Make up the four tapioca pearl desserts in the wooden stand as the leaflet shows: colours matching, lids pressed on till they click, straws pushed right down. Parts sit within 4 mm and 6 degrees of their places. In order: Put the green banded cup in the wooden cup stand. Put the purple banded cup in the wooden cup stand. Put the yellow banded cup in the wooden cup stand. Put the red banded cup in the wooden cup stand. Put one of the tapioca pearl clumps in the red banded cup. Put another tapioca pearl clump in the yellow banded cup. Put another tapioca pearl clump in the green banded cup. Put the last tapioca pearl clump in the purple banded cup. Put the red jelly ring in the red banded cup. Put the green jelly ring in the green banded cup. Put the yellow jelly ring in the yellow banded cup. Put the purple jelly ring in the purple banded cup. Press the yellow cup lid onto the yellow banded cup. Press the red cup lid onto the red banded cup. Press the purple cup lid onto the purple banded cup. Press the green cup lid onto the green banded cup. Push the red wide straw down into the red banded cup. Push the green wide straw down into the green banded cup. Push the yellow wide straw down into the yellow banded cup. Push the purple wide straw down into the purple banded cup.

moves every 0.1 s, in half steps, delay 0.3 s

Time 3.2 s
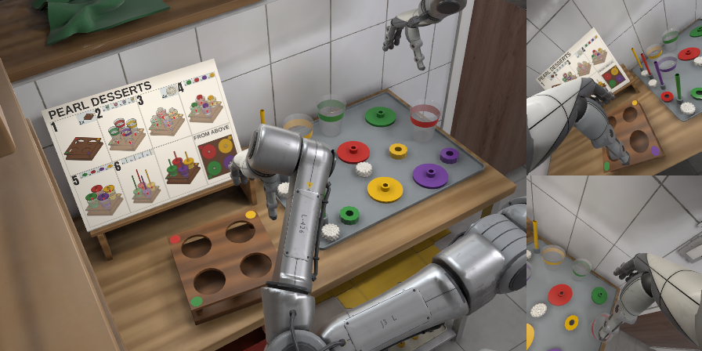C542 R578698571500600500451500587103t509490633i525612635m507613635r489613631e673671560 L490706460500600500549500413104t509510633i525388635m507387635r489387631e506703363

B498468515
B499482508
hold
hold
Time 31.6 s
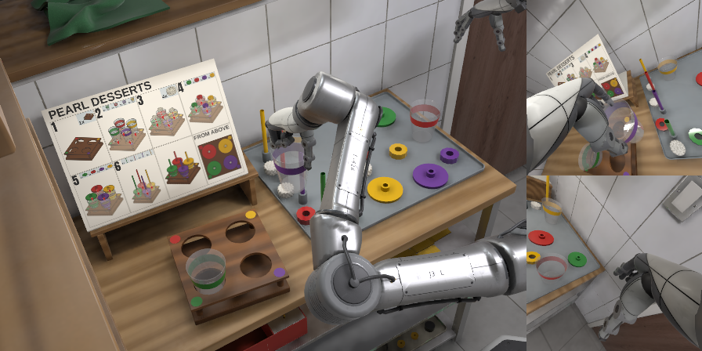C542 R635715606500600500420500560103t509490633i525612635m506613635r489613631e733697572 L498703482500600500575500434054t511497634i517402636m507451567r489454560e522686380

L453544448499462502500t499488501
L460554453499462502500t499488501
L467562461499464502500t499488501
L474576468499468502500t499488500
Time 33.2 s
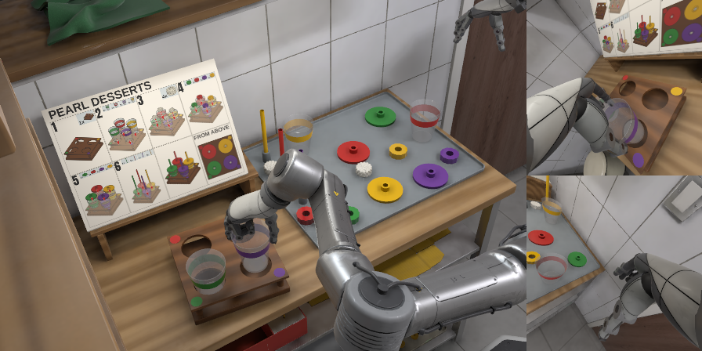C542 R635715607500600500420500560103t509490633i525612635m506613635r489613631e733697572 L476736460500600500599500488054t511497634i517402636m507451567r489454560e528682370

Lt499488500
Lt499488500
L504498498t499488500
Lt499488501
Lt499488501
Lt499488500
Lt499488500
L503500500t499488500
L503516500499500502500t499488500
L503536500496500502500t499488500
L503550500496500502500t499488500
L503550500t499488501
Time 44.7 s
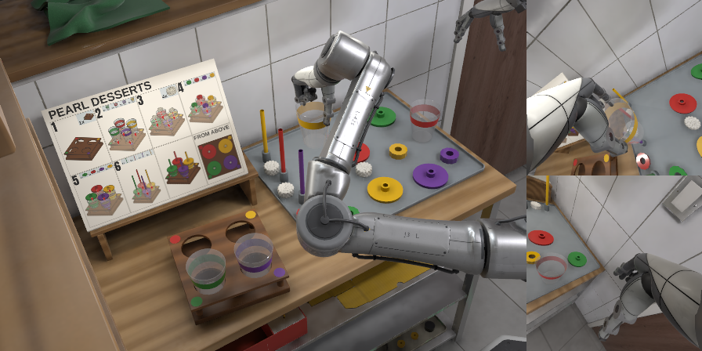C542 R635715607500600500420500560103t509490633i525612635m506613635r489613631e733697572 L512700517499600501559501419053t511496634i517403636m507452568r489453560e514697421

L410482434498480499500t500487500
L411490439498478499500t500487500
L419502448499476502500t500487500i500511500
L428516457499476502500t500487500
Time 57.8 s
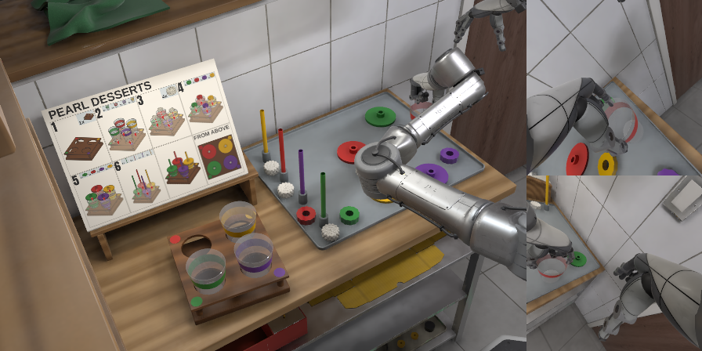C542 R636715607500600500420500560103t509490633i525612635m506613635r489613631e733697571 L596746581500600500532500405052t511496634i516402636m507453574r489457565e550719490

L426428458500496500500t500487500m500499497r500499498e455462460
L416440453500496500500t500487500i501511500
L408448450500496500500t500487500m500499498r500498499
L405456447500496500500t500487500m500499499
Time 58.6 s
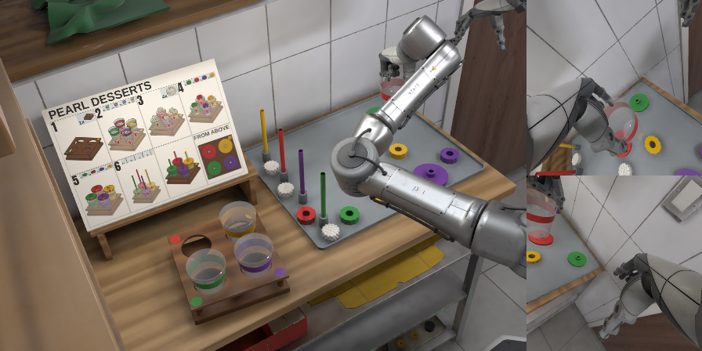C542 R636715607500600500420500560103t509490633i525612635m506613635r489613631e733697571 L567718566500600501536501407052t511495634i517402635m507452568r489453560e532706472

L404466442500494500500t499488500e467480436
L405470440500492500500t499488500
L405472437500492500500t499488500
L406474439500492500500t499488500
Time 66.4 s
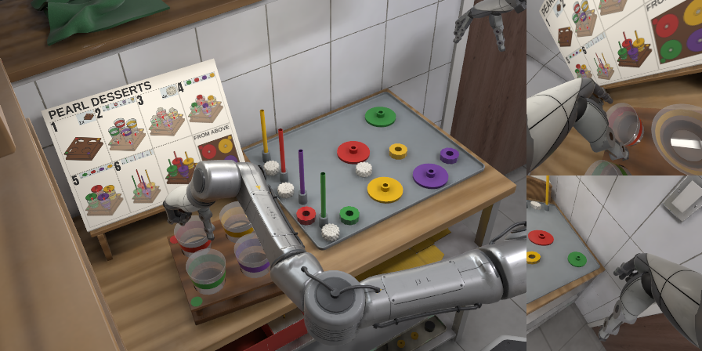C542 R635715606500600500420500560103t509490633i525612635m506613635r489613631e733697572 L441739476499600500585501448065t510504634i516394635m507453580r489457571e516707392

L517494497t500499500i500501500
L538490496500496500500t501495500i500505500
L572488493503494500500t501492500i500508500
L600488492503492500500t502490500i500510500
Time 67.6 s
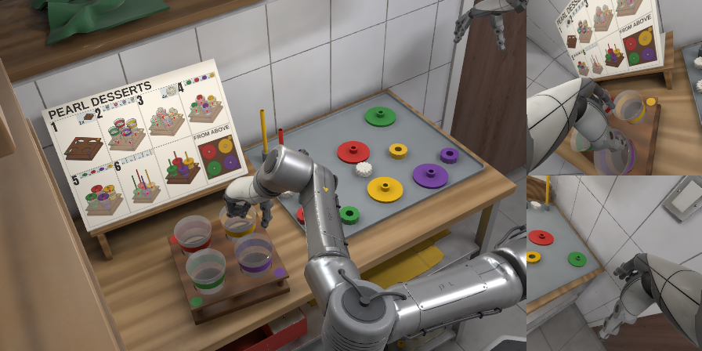C542 R635715607500600500420500560103t509490633i525612635m506613635r489613631e733697572 L481736474499600503591502458038t513487634i517412635m507453580r489457571e524692373

L600532546502490497500t500501500i500499500m500500501r501500500
L598540545502490497500t500501500i500499500
L586550541502492497500t500501500i500497500m500500501
L574560534501494498500
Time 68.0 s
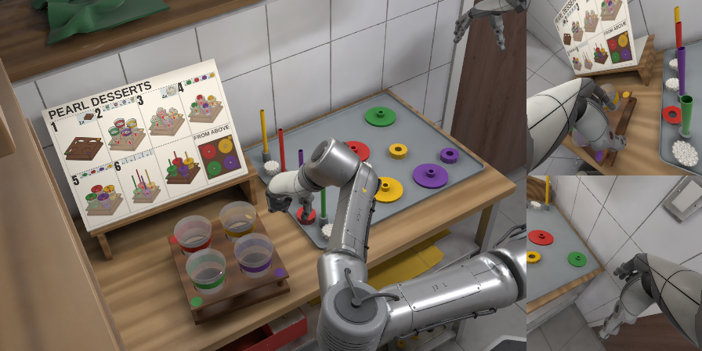C542 R635715607500600500420500560103t509490633i525612635m506613635r489613631e733697572 L503741482500600505594501465034t513485634i517416636m507453580r489457571e519703382

L552566523501496498500e493560550
L532564514
L515548503500498497500
L506528499
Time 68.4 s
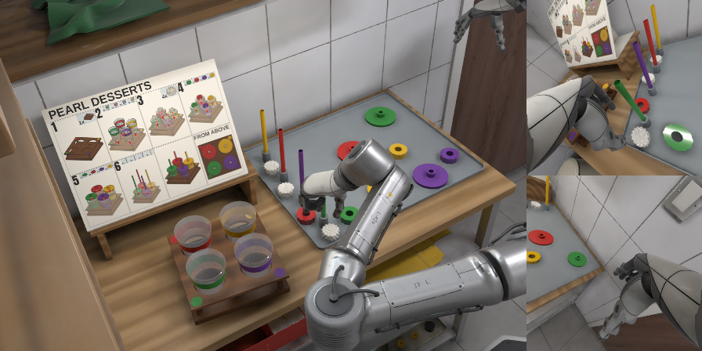C542 R635715607500600500420500560103t509490633i525612635m506613635r489613631e733697572 L520754490501600507596501471037t513486634i517413636m507453581r490457571e516718395

L501512498500500500500
hold
hold
hold
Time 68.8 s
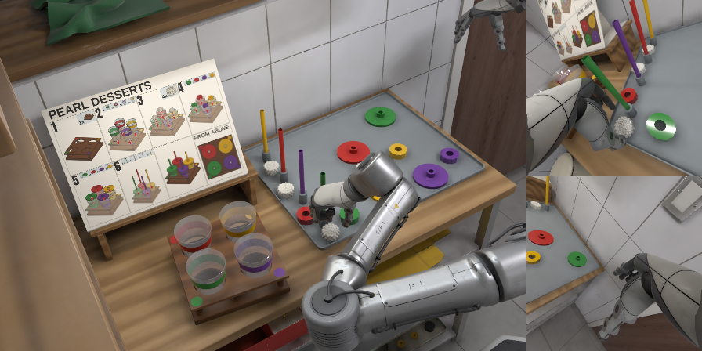C542 R635715607500600500420500560103t509490633i525612635m506613635r489613631e733697572 L522762491502600506596500471037t513486634i517413636m507453581r490457571e516723396

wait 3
L498500499
hold
L501498498
hold
L501500498
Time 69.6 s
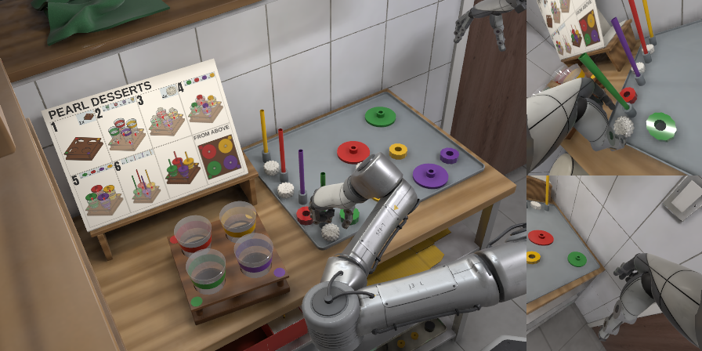C542 R635715607500600500420500560103t509490633i525612635m506613635r489613631e733697572 L522762491502600506596500471037t513486634i516413636m507453581r490457571e516723396

L498516499
L498532499
L500532497
L501522498
L501510498
L501504498
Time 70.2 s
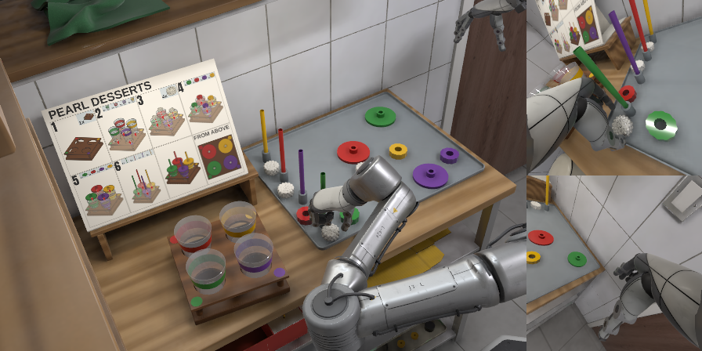C542 R635715607500600500420500560103t509490633i525612635m506613635r489613631e733697572 L521766491502600506596500471037t513486634i516413636m507453581r490457571e517726396

hold
L501500498
hold
hold
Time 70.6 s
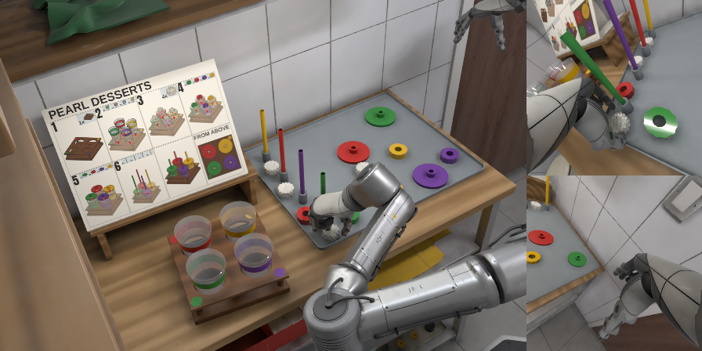C542 R635715607500600500420500560103t509490633i525612635m506613635r489613631e733697572 L521769491502600506596500471037t513486634i516413636m507453581r490457571e517727395

hold
Lt501497500i500503500
Lt501495500i500505500
Li500505500
Li500505500
Lt500498500i499505500
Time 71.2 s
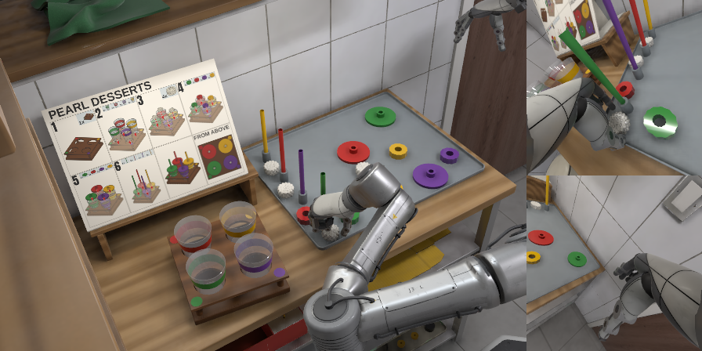C542 R635715607500600500420500560103t509490633i525612635m506613635r489613631e733697572 L521769491502600506596500471031t513483634i517417636m507453581r490457571e517727395

Lt501498500i500505500
Lt501497500i500506500
Lt500498500i501503499m500500499
Lt500496500i500504499m500500497r499500498
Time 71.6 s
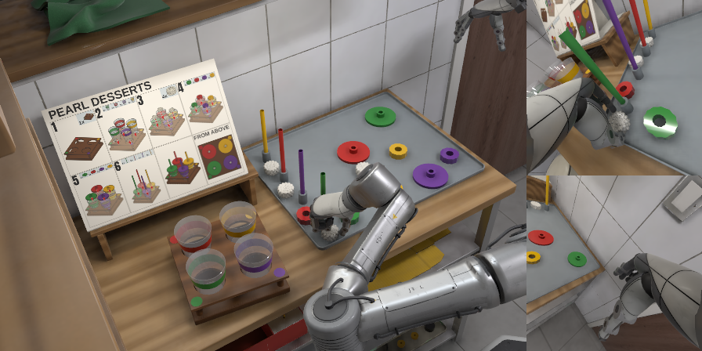C542 R635715607500600500420500560103t509490633i525612635m506613635r489613631e733697572 L521769491502600506596500471028t513481634i516422636m507453581r490457571e517727395

Lt500494500i500505499m500500496r500500497
L501492498r500500497
L501480498m500500497r500500497
L497458498
L486432495t500496499m500499498r500499498
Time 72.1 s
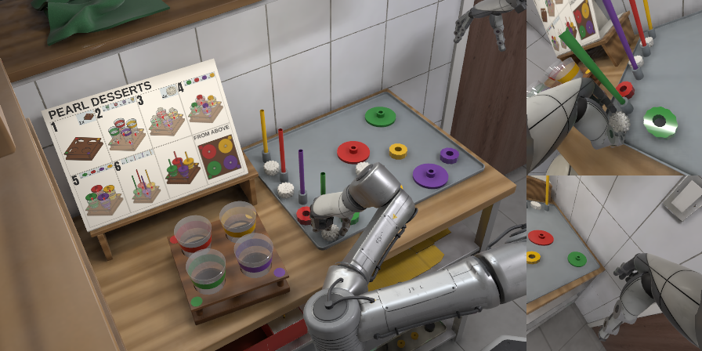C542 R635715607500600500420500560103t509490633i525612635m506613635r489613631e733697572 L521769491502600506596500471027t513481634i516423635m507453577r489457569e517727395

L472418491
L455420487
L437428484e502438470
L421434479
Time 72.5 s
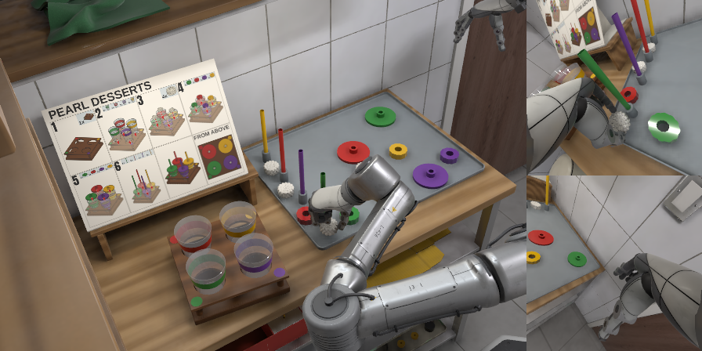C542 R635715607500600500420500560103t509490633i525612635m506613635r489613631e733697572 L518756490502600507596500471027t513481634i516423635m507452574r489456566e516719394

L409440475
L403446473
L401452472
L400456474
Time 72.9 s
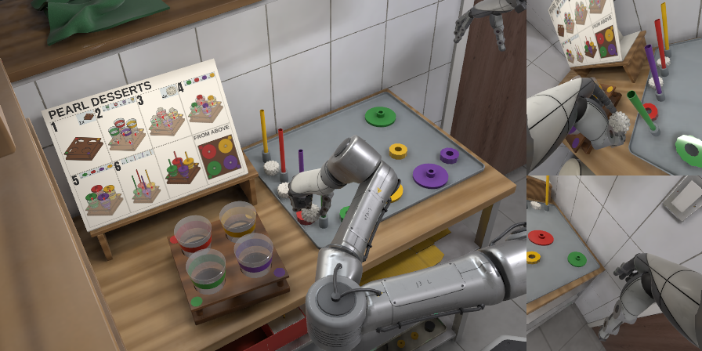C542 R635715607500600500420500560103t509490633i525612635m506613635r489613631e733697572 L505744487502600506596500471027t513481634i516423635m507452574r489456566e517706387

L399458473
L397460474
L396464476
L394470479
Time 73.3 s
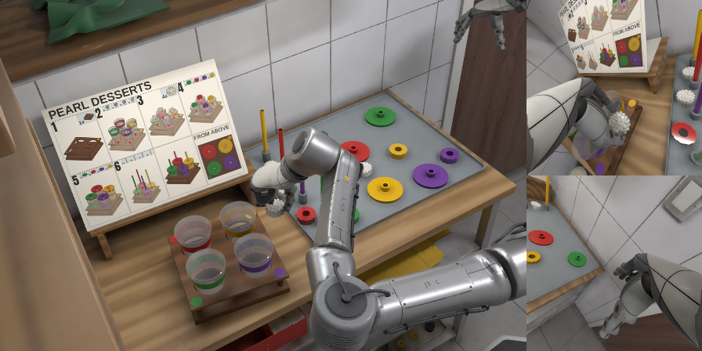C542 R635715607500600500420500560103t509490633i525612635m506613635r489613631e733697572 L481733482503600506596499471027t513481634i516423635m507452574r489456566e519700383

L394482482
L396494486
L408508490
L429522492
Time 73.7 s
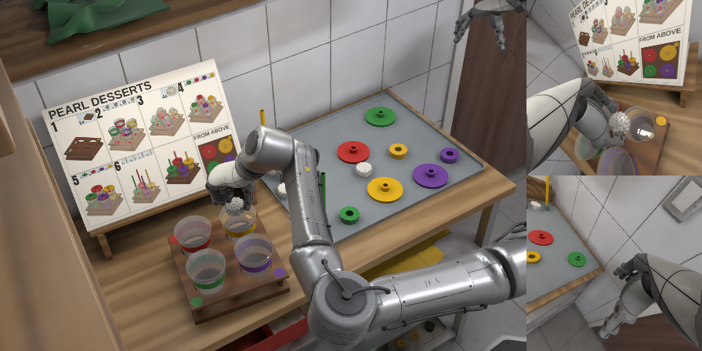C542 R635715607500600500420500560103t509490633i525612635m506613635r489613631e733697572 L458727477503600507596499471027t513481634i516423635m507452574r489456566e517701388

L452536494
L474548498
L490550497
L498540499
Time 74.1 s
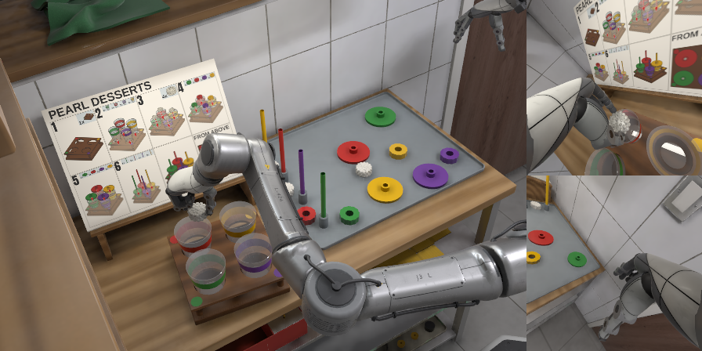C542 R635715607500600500420500560103t509490633i525612635m506613635r489613631e733697572 L442730476503600507596499471027t513481634i516423635m507452574r489456566e515706395

L503524500
L504512501
L503504500e499502504
Le498498506
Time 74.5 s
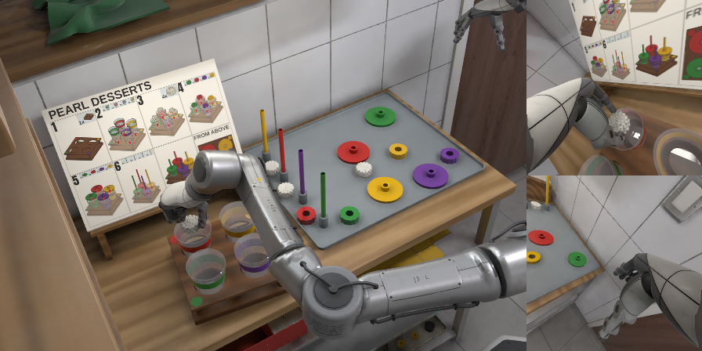C542 R635715606500600500420500560103t509490633i525612635m506613635r489613631e733697571 L440739476502600507596500471027t513481634i516423635m507452574r489456566e515709394

hold
hold
Lt500495499
hold
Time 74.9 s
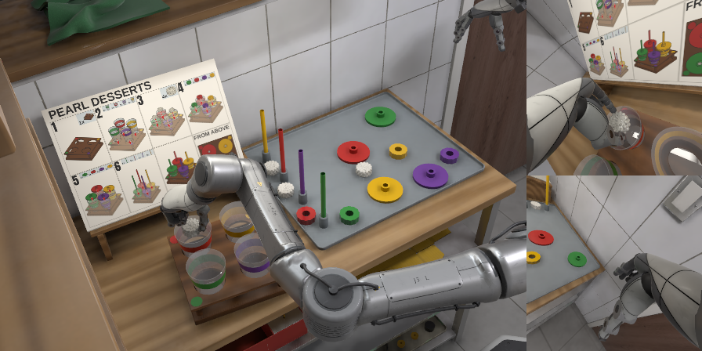C542 R635715607500600500420500560103t509490633i525612635m506613635r489613631e733697572 L440741476502600507596500471027t513481634i516423635m507452574r489456566e515709394

hold
hold
hold
L506498499
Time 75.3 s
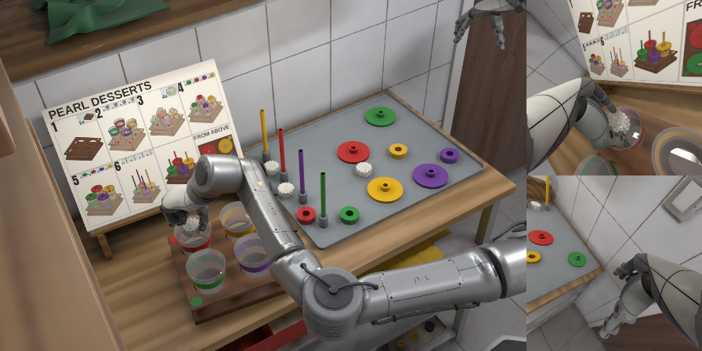C542 R635715607500600500420500560103t509490633i525612635m506613635r489613631e733697572 L440741476502600507596500471027t513481634i516423635m507452574r489456566e515709394

Lt500495500
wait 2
L506502499
L508510499t500495499
L507512498t500495499
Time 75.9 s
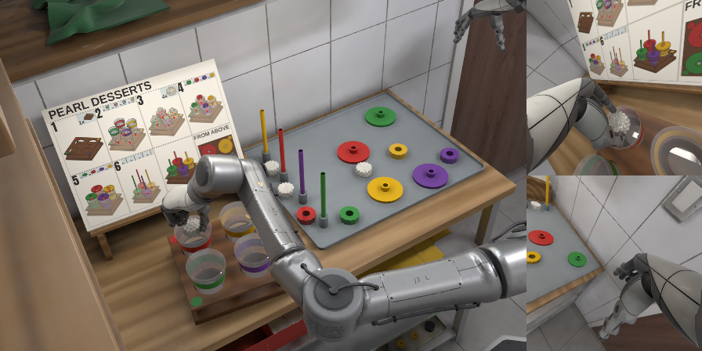C542 R635715607500600500420500560103t509490633i525612635m506613635r489613631e733697572 L440741476502600507596500471027t513481634i516423635m507452574r489456566e515709394

L504510498t500495499
Lt500495500
Lt500495500
Lt499495500
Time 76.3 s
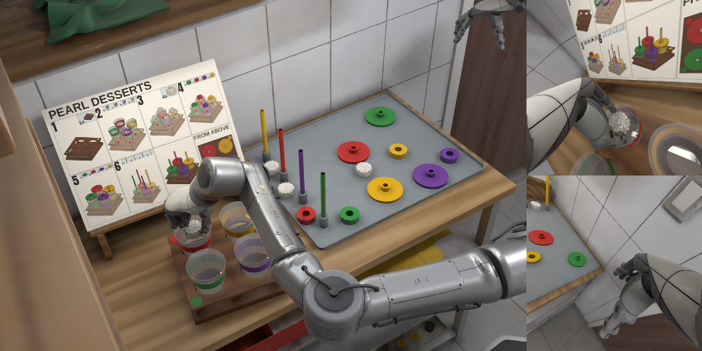C542 R635715606500600500420500560103t509490633i525612635m506613635r489613631e733697572 L441743476502600507596500471027t513481634i516423635m507452574r489456566e516710393

Lt500495499
Lt499505500i499498500
Li499497500
Lt499505500
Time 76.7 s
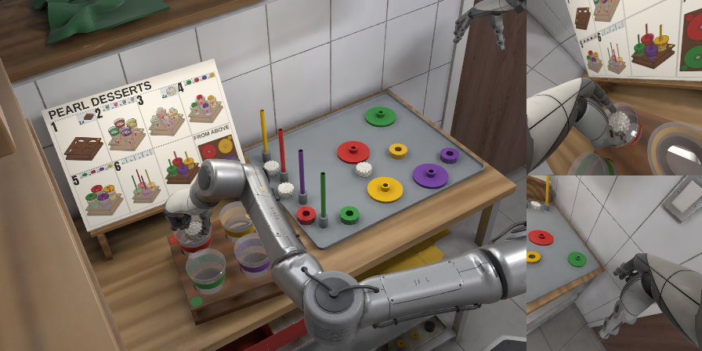C542 R635715607500600500420500560103t509490633i525612635m506613635r489613631e733697572 L441744476502600507596500471027t513481634i516423635m507452574r489456566e516710393

Lt499505500i499497500
hold
Lt499505500
hold
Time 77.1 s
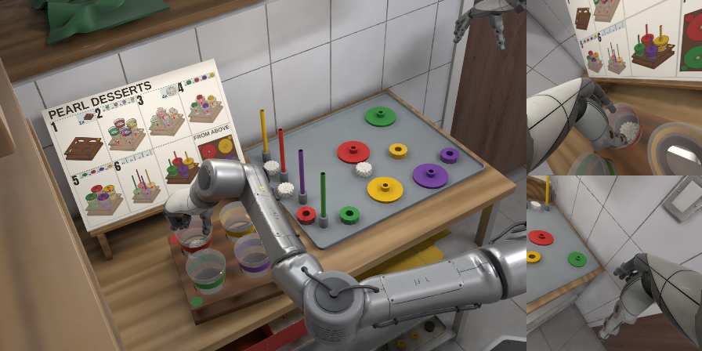C542 R635715607500600500420500560103t509490633i525612635m506613635r489613631e733697572 L441743476502600507596500471032t513484634i515421635m507452574r489456566e516710393

Lt499505500
hold
Lt499506500
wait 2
L503496500t501496500i501500500m500501506r500501506
L503490500t501494500
L501466498
L501444498t500499500i500501500
L504454498t500497499i501505499m500500499r500500498
Lt500499500i500501500m499500500r500500499
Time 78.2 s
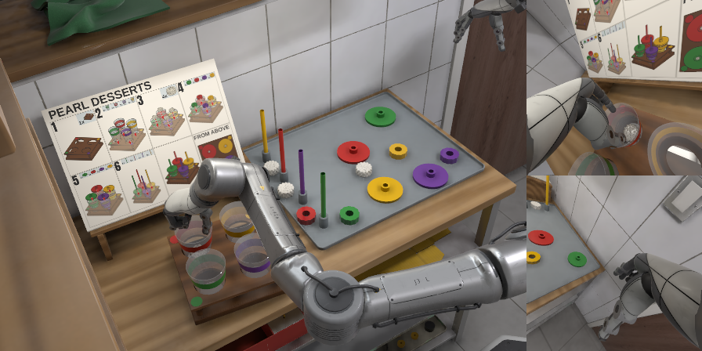C542 R635715607500600500420500560103t509490633i525612635m506613635r489613631e733697572 L441742476502600507596500471027t513480634i516421635m507453579r489457571e515709393

L503496500t500498500i500501500
Lt500497500i500502500m500500499r500500499
Lt500499500i500499500m500499501r500500501
hold
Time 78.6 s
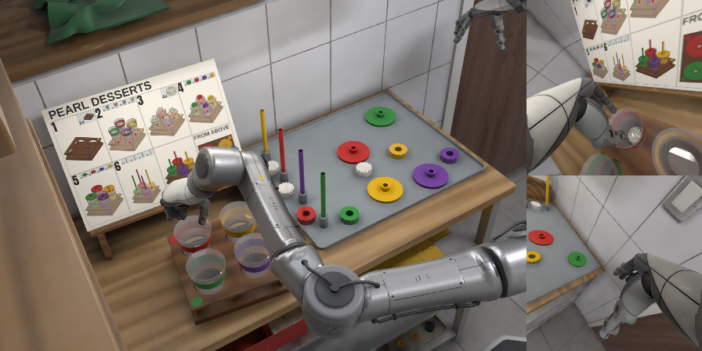C542 R635715607500600500420500560103t509490633i525612635m506613635r489613631e733697572 L441735476502600507596500471024t514478634i516423635m506453579r489457570e515707394

L506496499t500502500i500496500
L516496505500506500500t499506500i500494500
L532496511500514500500t499508500i500492500
L551496518499524502500t499507500
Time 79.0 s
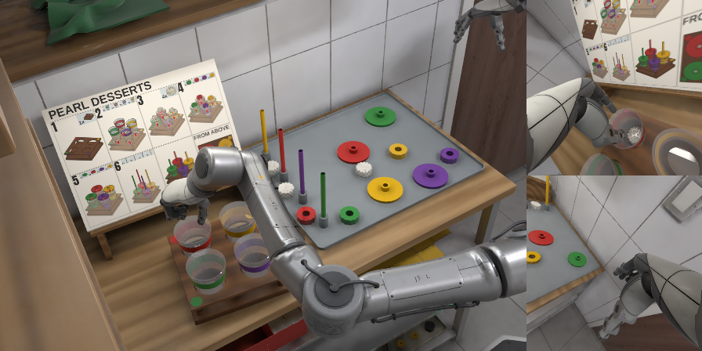C542 R635715607500600500420500560103t509490633i525612635m506613635r489613631e733697572 L441735476502600507596500471024t514477634i517421635m507453580r489457571e515707394

L565496523499532502500
L571496528500534500500
L571496528500534500500
L573496529500536500500e504492488
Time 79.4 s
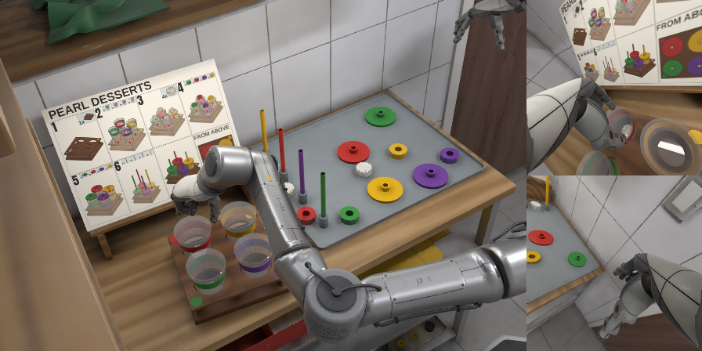C542 R635715606500600500420500560103t509490633i525612635m506613635r489613631e733697572 L450735479502600506590501456036t513485634i517413635m506452580r489457571e516706390

L573496529500536500500e503488492
L573496529500536500500
L573496529500536500500
L571494528500536500500
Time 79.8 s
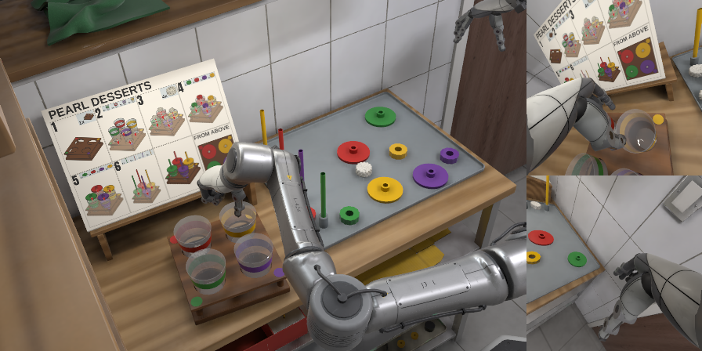C542 R635715606500600500420500560103t509490633i525612635m506613635r489613631e733697572 L467735486502600504574501433037t513486634i517413635m506452580r489457571e518703386

L571494528500534500500
L571496528500534500500
L571496528500536500500
L571496528500536500500
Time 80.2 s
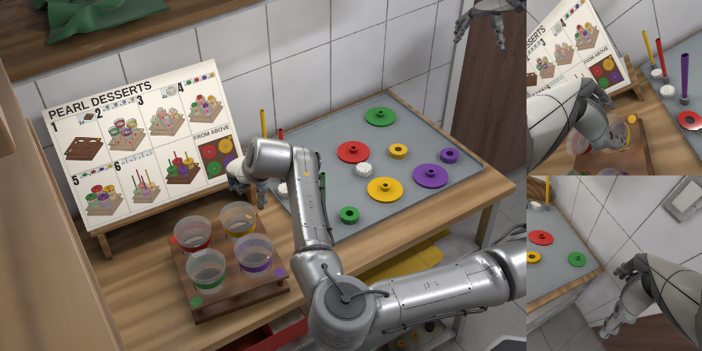C542 R635715607500600500420500560103t509490633i525612635m506613635r489613631e733697572 L482735492502600503555501416037t513486634i517413635m506452580r489457571e518703385

L571496528500534500500
L573496529500534500500
L567496527500534500500
L543496516500522500500
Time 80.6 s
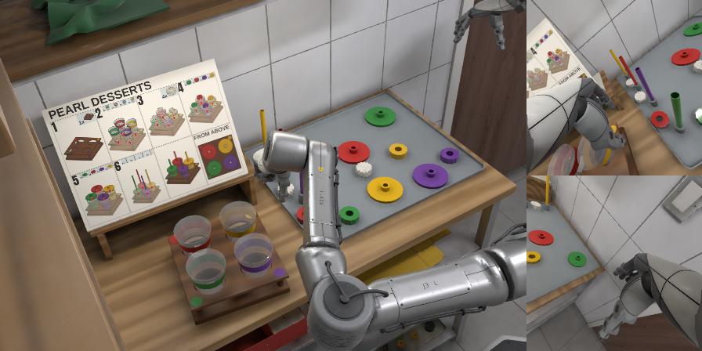C542 R635715607500600500420500560103t509490633i525612635m506613635r489613631e733697572 L495734497502600502535502406037t513486634i517413635m506452580r489457571e517704387

L516498505
hold
hold
hold
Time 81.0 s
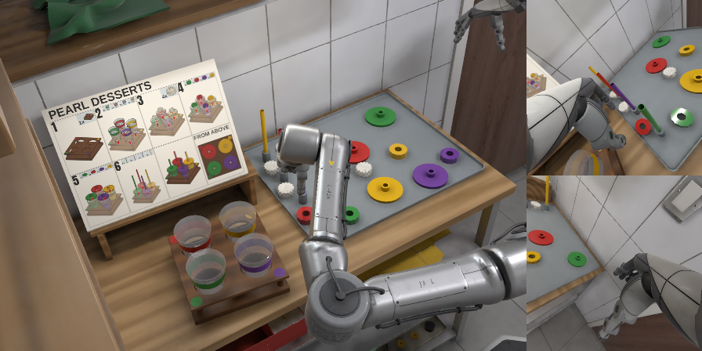C542 R635715607500600500420500560103t509490633i525612635m506613635r489613631e733697572 L504734501501600502519501402037t513486634i517413635m506452580r489457571e516706389

hold
hold
L500500500
hold
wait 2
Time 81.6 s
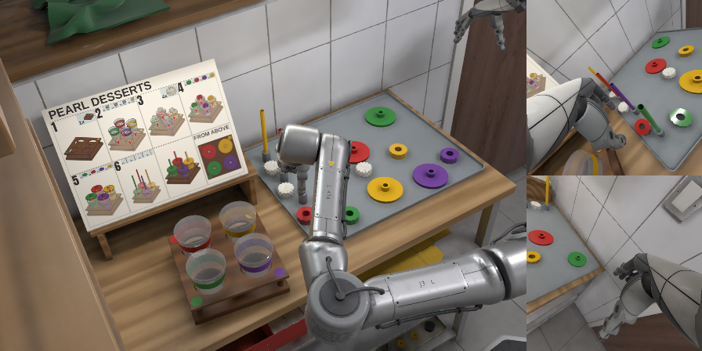C542 R635715607500600500420500560103t509490633i525612635m506613635r489613631e733697572 L504734501502600502520501402037t513486634i517413635m506452580r489457571e516706390

B500504500
B501517500
B503533500
B504543500
B504545500
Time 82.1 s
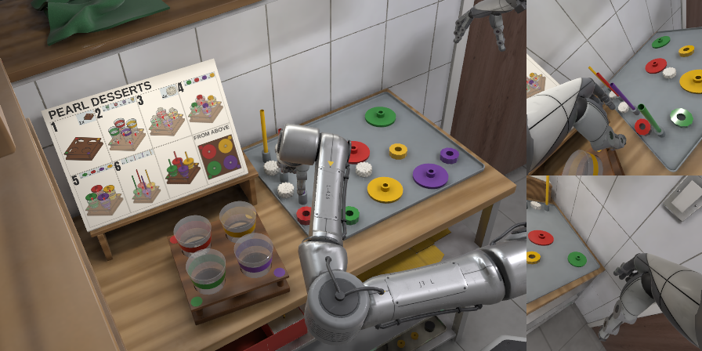C542 R634715606500600500420500560103t509490633i525612635m506613635r489613631e730697570 L503734500501600502520501402037t513486634i517413635m506452580r489457571e514706388

B503538500
B501523500
hold
hold
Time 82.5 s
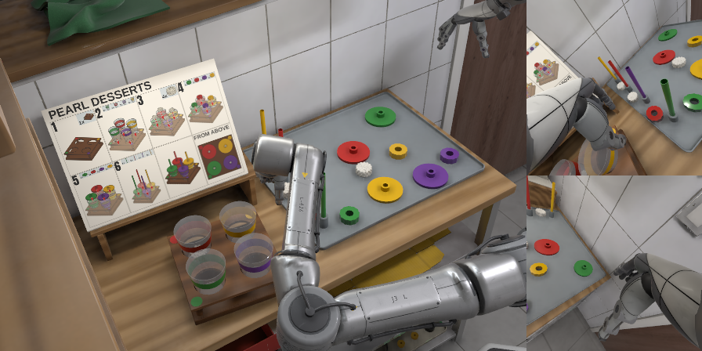C542 R618715597501600500420500560103t509490633i525612635m506613635r489613631e715697562 L486735492502600502520501402037t513486634i517413635m506452580r489457571e498706380

hold
hold
hold
hold
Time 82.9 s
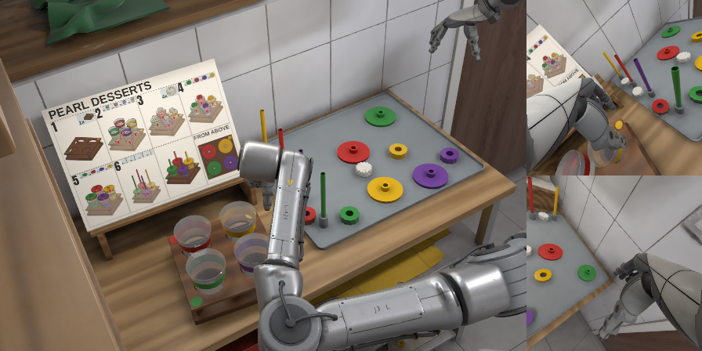C542 R617715596500600500420500560103t509490633i525612635m506613635r489613631e714697561 L485734491501600502519501402037t513486634i517413635m506452580r489457571e497706379

hold
hold
hold
hold
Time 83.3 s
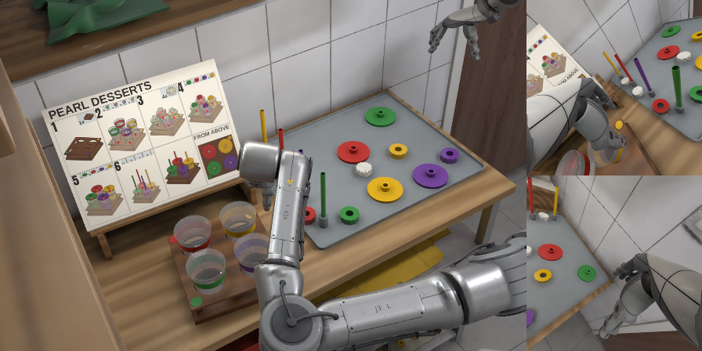C542 R615715596500600500420500560103t509490633i525612635m506613635r489613631e713697561 L484735490502600502520501402037t513486634i517413635m506452580r489457571e497706379

L506504512500504500500
L510512530500510500500
L517524555499518502500
L522534575499526502500
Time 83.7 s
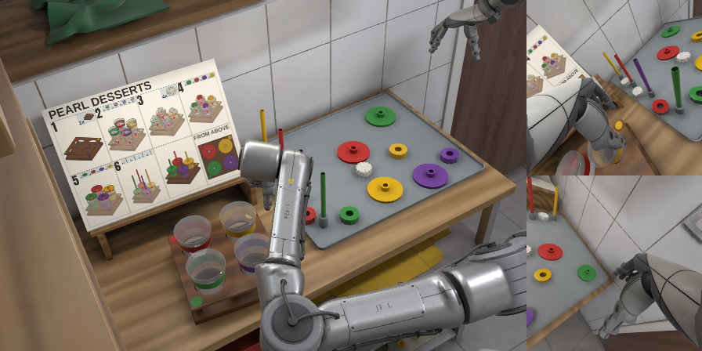C542 R616715596500600500420500560103t509490633i525612635m506613635r489613631e713697561 L484735490502600502519501402037t513486634i517413635m506452580r489457571e497706380

L526540586500530503500
L528540587500530503500
L527538585500528503500
L527540585502528501500
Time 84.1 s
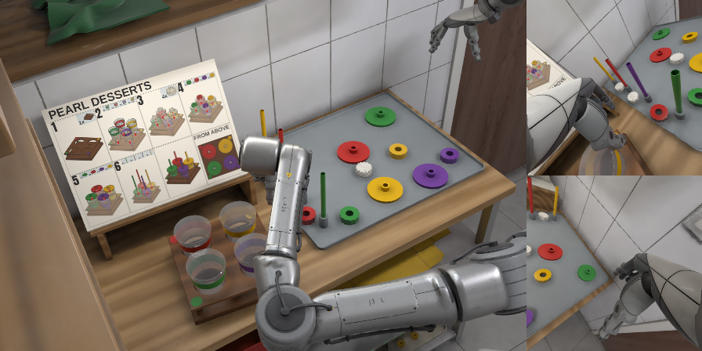C542 R616715596500600500420500560103t509490633i525612635m506613635r489613631e713697561 L488741503502600501504501400037t513486634i517413635m506452580r489457571e494715396

L525546581502528501500
L521550573500524503500
L513546549500518503500
L508538523502510501500
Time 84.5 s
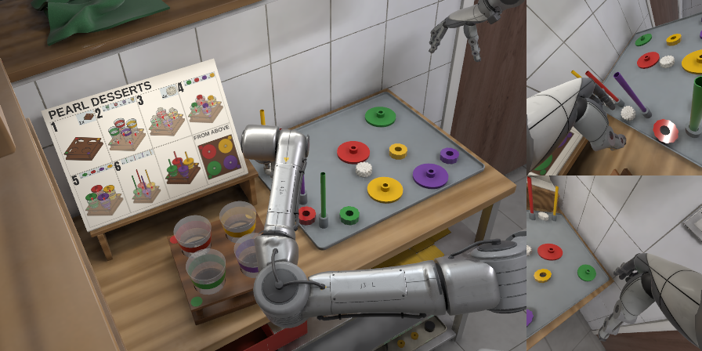C542 R616715596500600500420500560103t509490633i525612635m506613635r489613631e713697561 L494751524501600500480500402037t513486634i517413635m506452580r489457571e495723415

L504530505
L501522498
L501510498
hold
